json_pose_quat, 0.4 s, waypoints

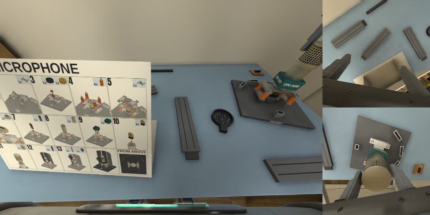R 451 -473 226, 0 0 -100, 97 26 0, 63. L 464 197 361, 18 -18 -97, -71 -70 0, 110. Base. Head 0 50. Camera 117 0 364, 64 0 -77, 0 -100 0
{"right": {"position": [0.451, -0.473, 0.226], "rotation": [0.000, 0.609, 0.793, 0.001], "gripper": 0.063}, "left": {"position": [0.464, 0.197, 0.361], "rotation": [0.048, 0.915, -0.382, 0.121], "gripper": 0.110}, "base": [0.000, 0.000, 0.000], "head": [0.001, 0.872]}

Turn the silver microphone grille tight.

{"right": {"position": [0.451, -0.472, 0.227], "rotation": [0.000, 0.408, 0.913, 0.001], "gripper": 0.049}}
